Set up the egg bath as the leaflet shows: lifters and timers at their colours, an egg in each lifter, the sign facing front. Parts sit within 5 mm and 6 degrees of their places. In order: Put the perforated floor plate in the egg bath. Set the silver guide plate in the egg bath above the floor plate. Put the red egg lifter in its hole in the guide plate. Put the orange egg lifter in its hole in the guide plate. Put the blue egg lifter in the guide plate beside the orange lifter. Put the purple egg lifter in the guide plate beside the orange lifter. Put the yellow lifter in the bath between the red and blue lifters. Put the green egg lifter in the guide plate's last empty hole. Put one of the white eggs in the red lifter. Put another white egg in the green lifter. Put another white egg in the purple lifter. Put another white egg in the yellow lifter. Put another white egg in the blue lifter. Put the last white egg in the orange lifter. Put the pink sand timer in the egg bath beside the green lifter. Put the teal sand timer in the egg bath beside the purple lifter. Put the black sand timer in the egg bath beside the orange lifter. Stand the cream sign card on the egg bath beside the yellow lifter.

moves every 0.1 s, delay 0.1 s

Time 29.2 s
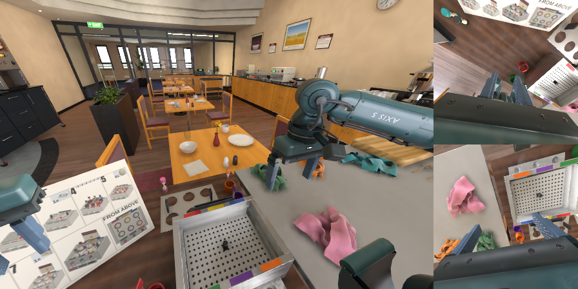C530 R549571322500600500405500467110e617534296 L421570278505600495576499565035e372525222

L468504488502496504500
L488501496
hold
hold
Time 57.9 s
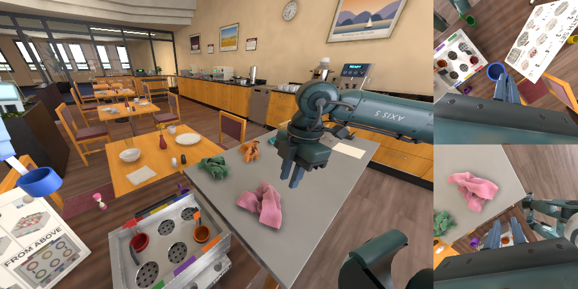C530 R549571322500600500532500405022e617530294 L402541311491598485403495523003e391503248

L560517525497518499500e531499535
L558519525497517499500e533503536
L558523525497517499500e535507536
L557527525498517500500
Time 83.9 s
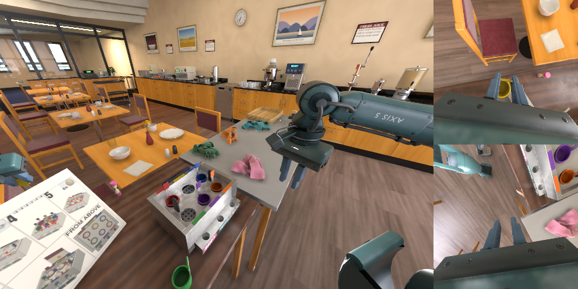C530 R549572322500600500439500579022e618531294 L341588340475587543586500551023e375536244

R467508488503483497500 L503461500
R454513483504477496500 L508446502500499500500
R447516481505473497500 L513441503
R444518480505471497500e446472535 L521441506500498500500
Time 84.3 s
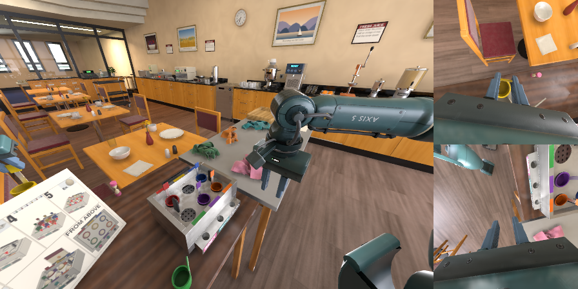C530 R534576316504600505421500561028e609525303 L344571341474587543586500551023e376531245

R444520479505471498500e439475532 L529445508500497500500
R444522479506472499500 L538452509500497500500
R444524480506472499500 L546458511500496500500
R445527481506473500500 L552468513500496500500
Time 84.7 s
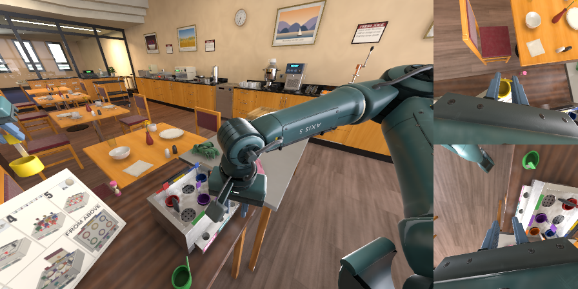C530 R511585307504599515402500522028e583514317 L358548344473587542584500555023e381520248

R446530482505474501500 L556476515500495500500e521479516
R450535482505476501500 L559485515500495500500e523481518
R455540484505478501500 L561492515500495500500e524485520
R467542488504484502500 L561500516500495499500
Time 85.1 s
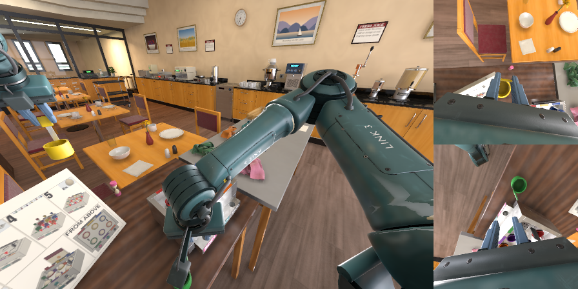C530 R489599299497597523401501485028e553516324 L382539351469586540579500561023e390511255

R479540493502490502500 L561505516500495499500
R490525498501495501500 L561510515500495500500
R497509500 L561514515500495500500
L558519515500496500500
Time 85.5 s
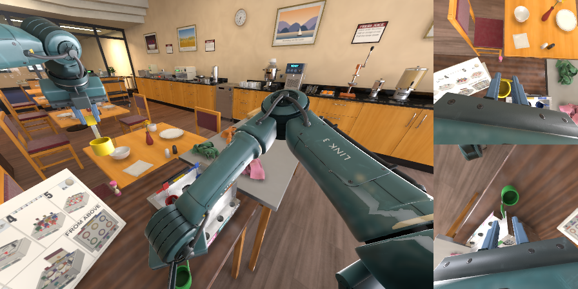C530 R481612296493597525404500471028e537525325 L408542357466587537574500567023e402508265

L558523515500496500500
L555527514500495500500
L554530513500495500500
L551534513500496500500
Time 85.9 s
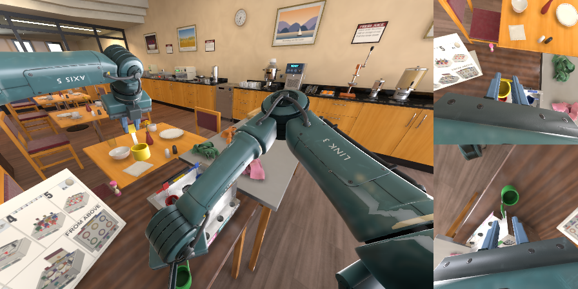C530 R481612296493597525404500472028e537526325 L433552363464587534569500572023e417510277

L549537512500497500500
L545542511500497499500
L542546511501497499500
L536551510501497500500
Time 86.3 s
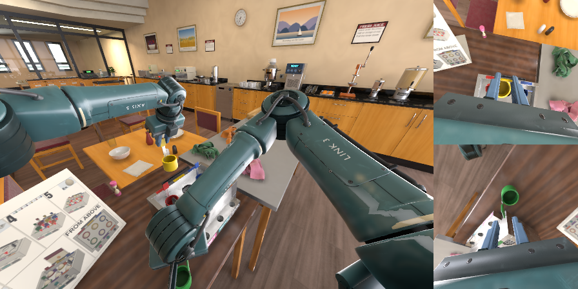C530 R481612296493597525404500472028e537526325 L453569368462587532565500576023e433519286

L529554507500497500500
L519549504
L509539502
L503523501
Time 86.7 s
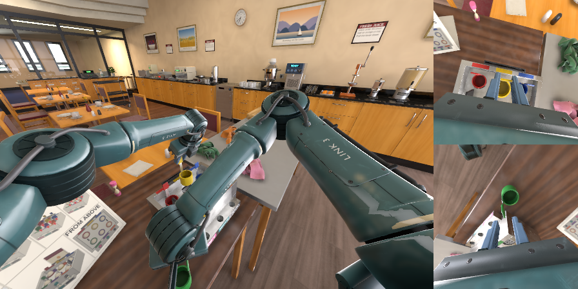C530 R481612296493597525404500472028e537525325 L464591371461587531562500578023e446532291

hold
L501500500
hold
L500501500
L499507500499501500500
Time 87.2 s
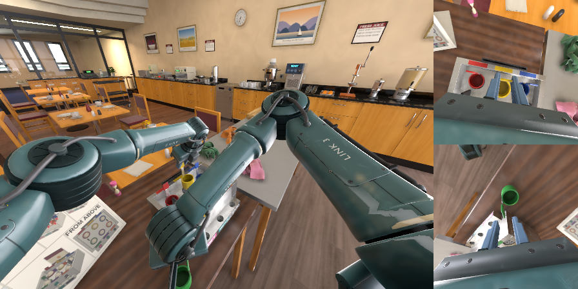C530 R481612296493597525404500472028e537526325 L465595371461587531562500578023e447536291

L499513500
L499512500
L500507500
L500505500
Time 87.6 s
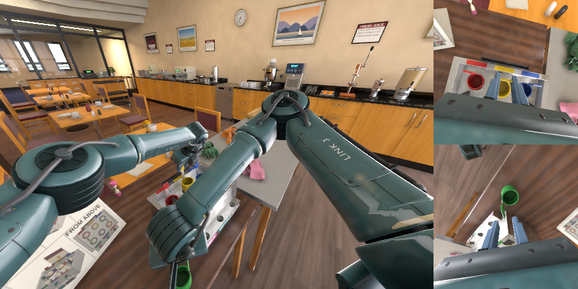C530 R481612296493597525404500472028e538526325 L464599371461587531563500578023e447538291

L500506500
hold
L500501500
hold
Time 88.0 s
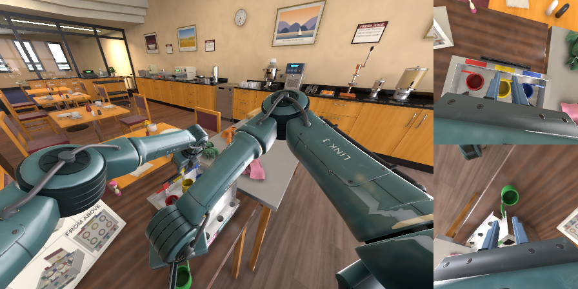C530 R481612296493597525404500472028e537526325 L464601371461587531563501578023e447539292

L500500500
R500502500 L500502500
R502512498500502500500e493504499 L500512500
R504522496500503500500 L500521500
R503524497501502500500 L500519499
R501520500501501500472 L499510500
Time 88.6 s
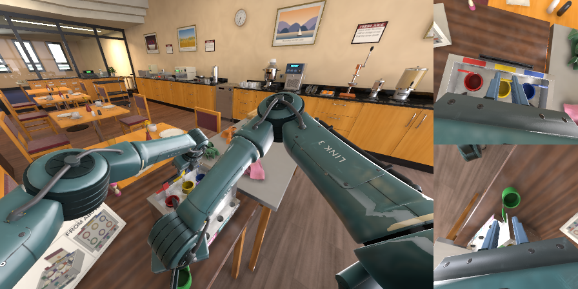C530 R482617295493597525403500474028e535528325 L464606371461587531563501578023e448542292

R500512500 L499505500
L500503500499500500519
hold
hold
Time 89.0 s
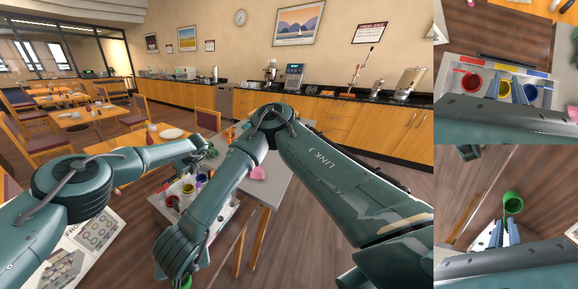C530 R482623295494597525403500475007e533532326 L464609371461587530563501578023e448544292

hold
hold
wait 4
L500499500
L499495500
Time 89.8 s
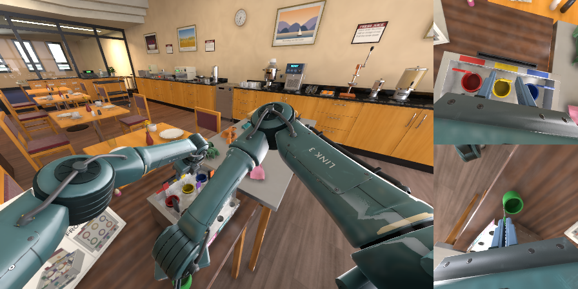C530 R482622295493597525403500475003e533532326 L464609371461587530563501578042e448544292

L499480499
L496464497
L485456488499498499500
L472455478498496498513e459458489
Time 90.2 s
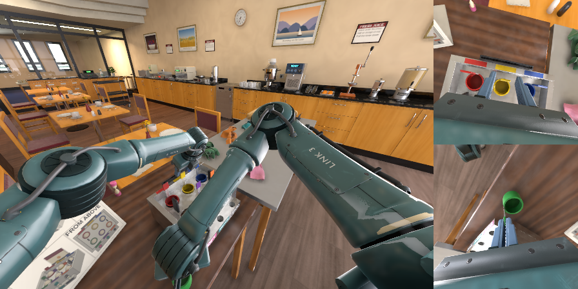C530 R482622295493597525403500475003e533532326 L464601371461587530563501578042e446539291

L462461469498495497500
L456467464498494497500
L453474462497493496500
L452478461496493496500
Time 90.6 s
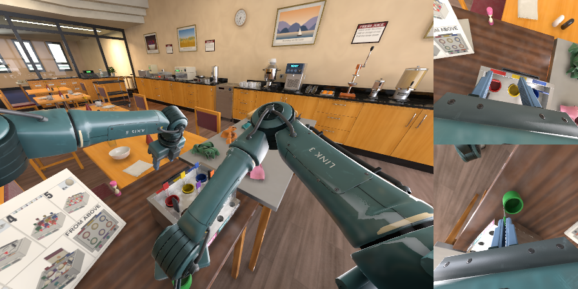C530 R482622295493596525403500475003e533532326 L449584359463589526558500582055e425522285

L451482460497493496500
L451484460497493496500
L450487459497493496500
L449489459497493496500
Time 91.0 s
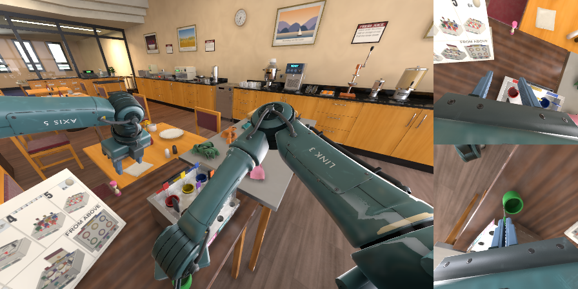C530 R482622295493596525403500475003e533532326 L428575342466592519550500587055e403515271

L449491459497493496500e462498456
L449492459497492495500e466500454
L449494458497492495500
L449496458497493496500
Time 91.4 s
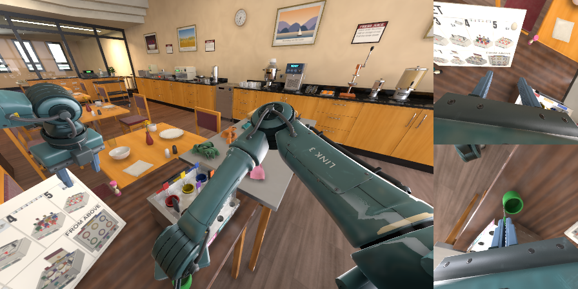C530 R482622295493596525403500475003e533532326 L407570325470595513540500591055e386514252

L448498459497493496500
L449500459498493496500
L449502459498493495500
L449503459498493495500e487518456
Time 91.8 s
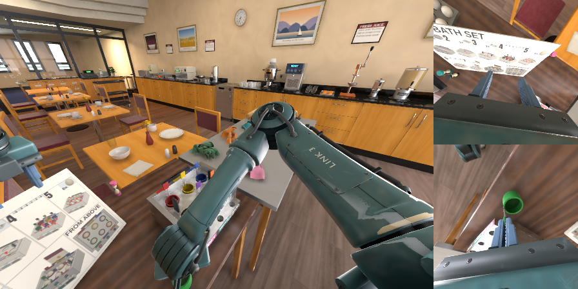C530 R482622295493597525403500475003e533532326 L385569307476597507531500595055e375520231

L449505459498492496500e491518459
L451507460499493496500e494519463
L451509460499493496500
L451511461499493496500
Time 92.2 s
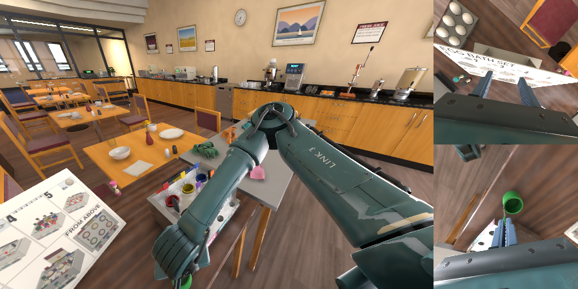C530 R482622295493596525403500475003e533532326 L363571289483598504521500598055e370529213

L451515461499493496500
L452519462499493496500
L453523462499493496500
L455526463499494496500
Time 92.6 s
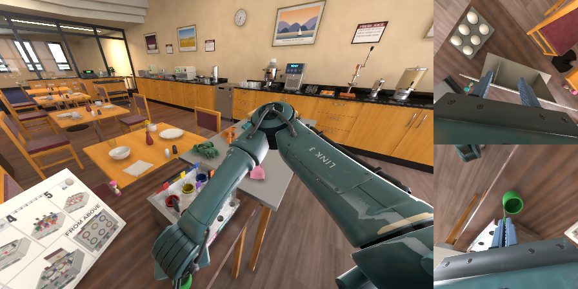C530 R482622295493597525403500475003e533532326 L342577272489599501511500599055e370538201

L457531465499494496500
L459536468500495497500
L463543471500495497500
L467548474500495498500
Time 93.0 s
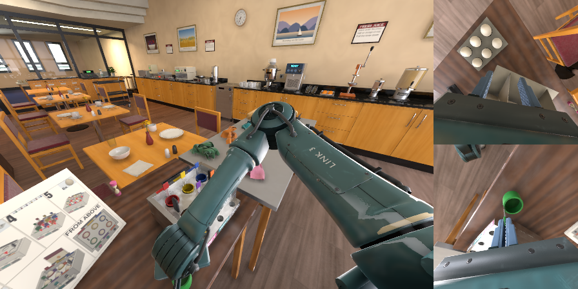C530 R482622295493596525403500475003e533532326 L324590257496600500502500600055e370543197

L473553480500496499500
L480556486500498499500
L487556492500499499500
L493549497
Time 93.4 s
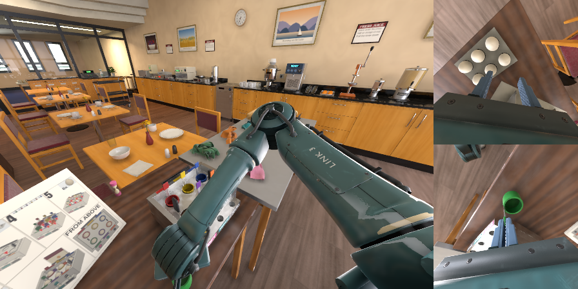C530 R482622295494596525403500475003e533532326 L312613247500600499496501600055e370544201

L498529500
hold
L500501501
hold
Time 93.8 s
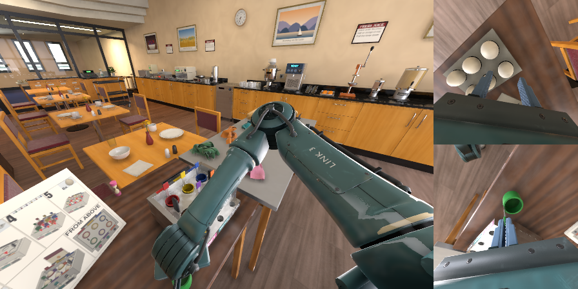C530 R482622295494597525403500475003e533532326 L310626246500600499496501600055e369546206

hold
R500484500500499500508 L502509501500499500500
R499467501499498500500 L503518501
R498454506499493500500e522467497 L502522501
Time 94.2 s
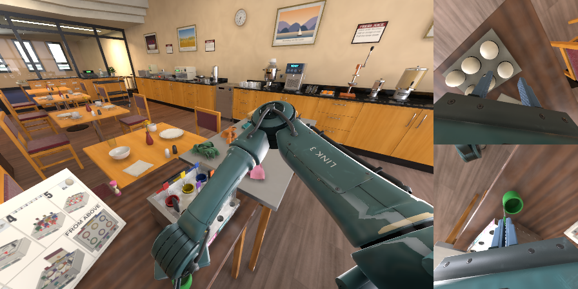C530 R482620295493596525403500474003e534530325 L310628246500600499495500600055e369547207

R496447511500485500500 L501522500
R494445518500474500500 L500519500501500500500
R493451525499465500500 L500515500501500500497
R491461530499460500500 L500508500
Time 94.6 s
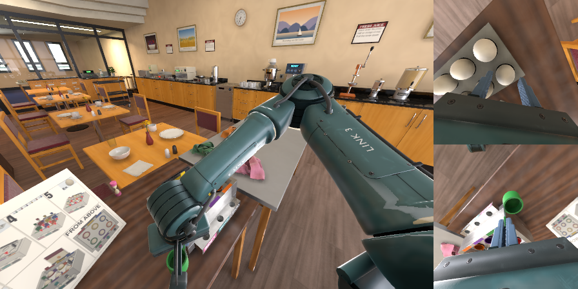C530 R481598300488597523412500453004e547517324 L311637246500600500495500600055e369549211

R491471531500457500500
R491481530500455500500 L500500500500500500497
R491487530500455500500
R492493530500455500500 L500500500500500500497
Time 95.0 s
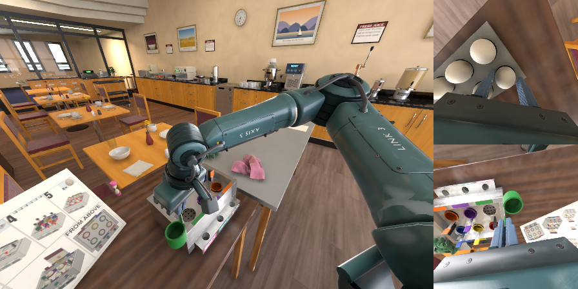C530 R477585312477597511455500411004e561519325 L311639246500600500495500600049e369550212

R493497530500455500500e501517505
R493502529500455501500 L500500500500500500497
R493506529500455501500
R494512530500455501500 L500500500500500500497
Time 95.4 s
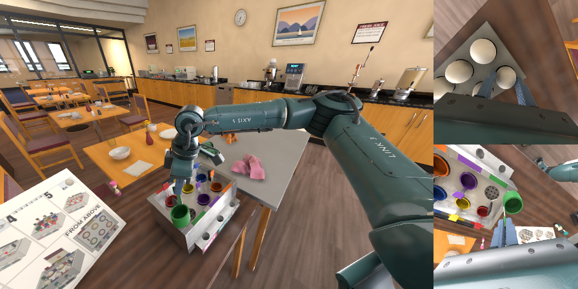C530 R473583325475597494519499402004e562527327 L311639246500600500495500600043e369550212

R494517529500457501500
R496524522500466500500
R497527515501475500500
R499519508501487500500
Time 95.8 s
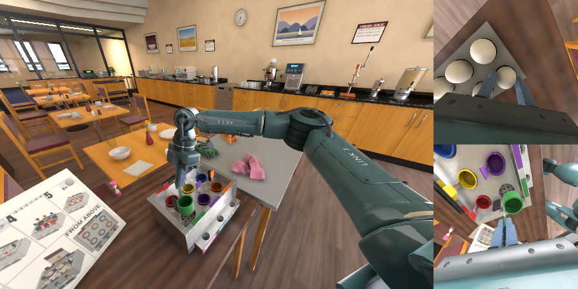C530 R470590337482596481571499430004e553537329 L311639246500600500495500600042e369550211

hold
hold
R500499500
R500500500500499501490
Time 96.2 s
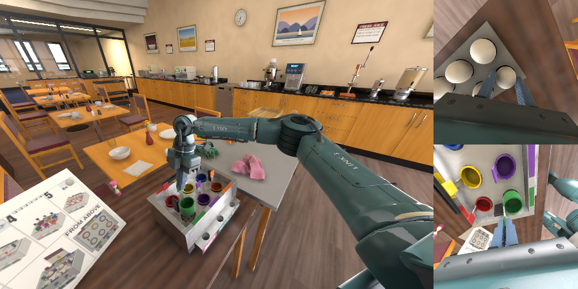C530 R470595339484597479579500439004e551540330 L311639246500600500495500600042e369550212

R499506499
R498511497
R498510498501499500500
R499507499
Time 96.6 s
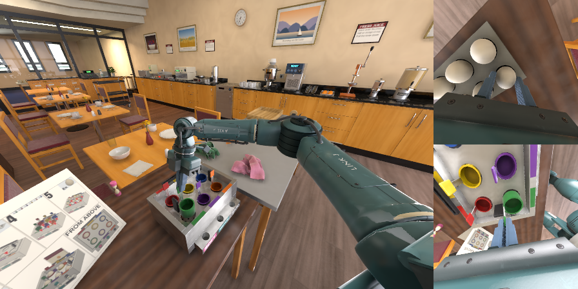C530 R469597339484596479580500439003e551541330 L311639246500600500495500600042e369550212

R500506500500500500500
R501506500
R500504500
hold
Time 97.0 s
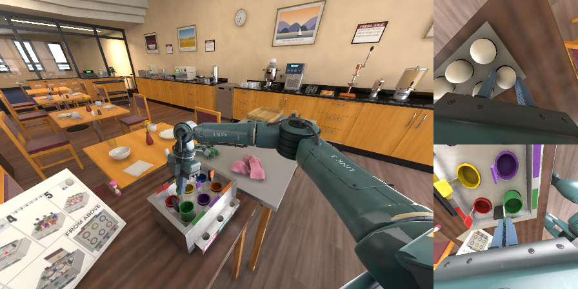C530 R469600338484597480580501440003e551542330 L311639246500600500495500600042e369550212

R500500500
hold
R500502500500500500508 L500497500
R500512500 L500483500
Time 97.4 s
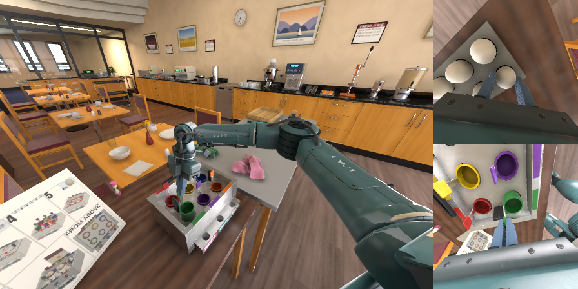C530 R469600338484597480580501440003e551543330 L311639246500600500495500600042e369550212

R500521500 L500466500
R500519500 L502450502
R500510500 L505441503
R500505500 L509437506500501500500
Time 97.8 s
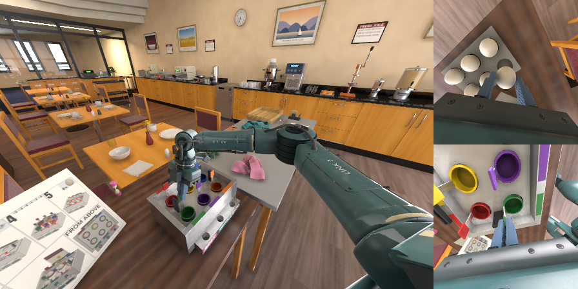C530 R469607338484597480580501440004e550546330 L312623247500600500495500600042e369546205

R500503500500500500518 L513438509499502500500
L519440513499503499500
L524442516500503499500
L529446520500504500500
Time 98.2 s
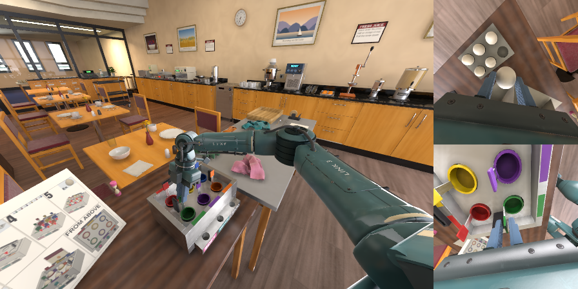C530 R469608339484596479580501440019e550547330 L318596251500600500498500600042e370544197

L535449524499505500500
R501499500 L539455528499506499500
R501495500 L543460531500506499500
R501481500e502487500 L547466532500506499500e500494508
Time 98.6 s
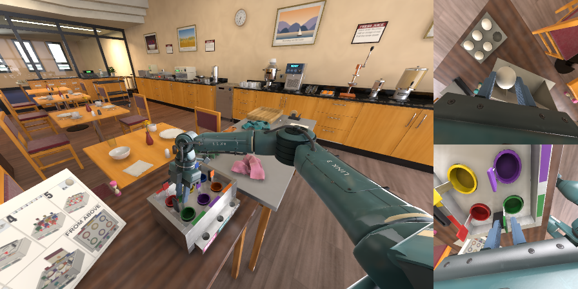C530 R469608338484597479580501440022e550547330 L333575262499600500506500600042e370541199

R503466499 L549471533500507499500e499485518
R515456497501500500500 L551476536499508499500
R529455494502500498500 L551479537499507500500
R542458492503500497500 L554485537500507499500
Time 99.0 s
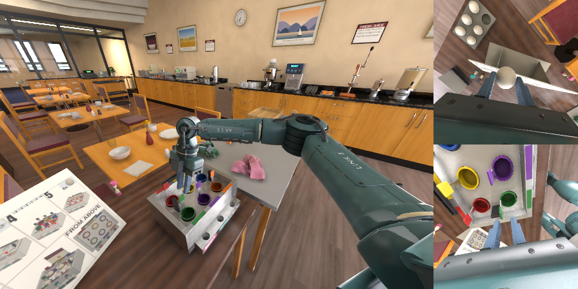C530 R474593338484597481580501440022e554540330 L354563276499600500516500599042e370535206

R548466489503500497500 L553489536500508499500
R553472488504500497500 L553492537500508499500e505481533
R556476488504500496500e550485484 L554495538500508499500
R558479488503500496500 L555499538500508500500
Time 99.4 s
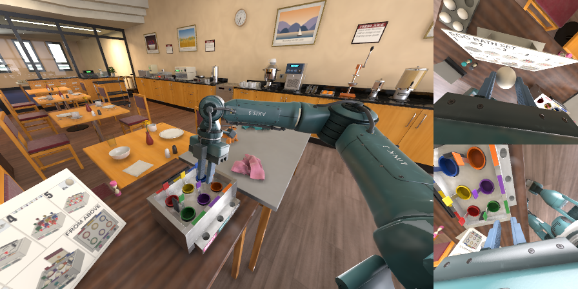C530 R495579333488598487580502440022e573531326 L377559292500600500527501596042e371528219

R558482488503500496500 L554502537500507500500
R559485487504500496500 L553505538501507499500
R559487487504499496500 L553507538501508499500
R560490487504499496500 L553510537500508500500e521491543
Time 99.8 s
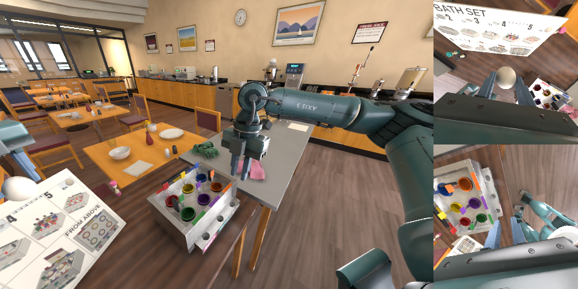C530 R520572328493600494580502440022e594529317 L400560308500600500537500593042e376522237

R560494487503500496500 L552513536500507500500e524493543
R556501488503500496500 L552517536501507499500e527497543
R548507489503500496500 L551520536501507499500
R528507494 L549522535500507500500
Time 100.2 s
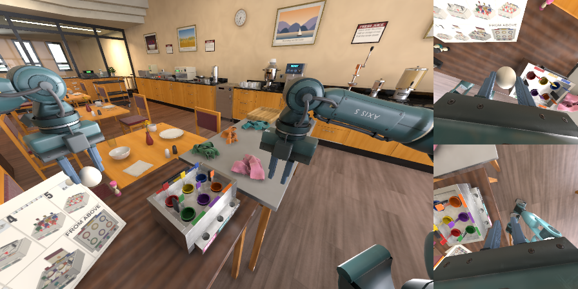C530 R544570323498600499580501440022e613534302 L423566324500600499547501588042e386520256

L548525535500507500500
L547530534501507500500
L544535532501506500500
L541541529501506500500
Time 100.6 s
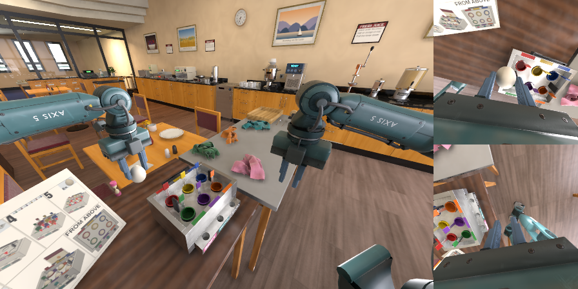C530 R549572322499600500580501440022e617537297 L444578338500600499556501583042e401524273

L536547526501505500500
L526554520501504500500
R500500500 L515557513
L506554506500501500500
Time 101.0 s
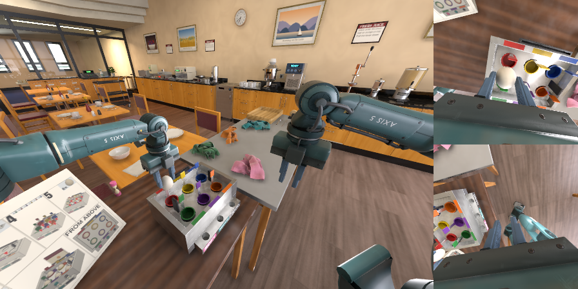C530 R548572322500600500580500440022e617536297 L458599348500600499561501579042e416535285

L500543502
L498524501
L499508500
L499500500501500500500
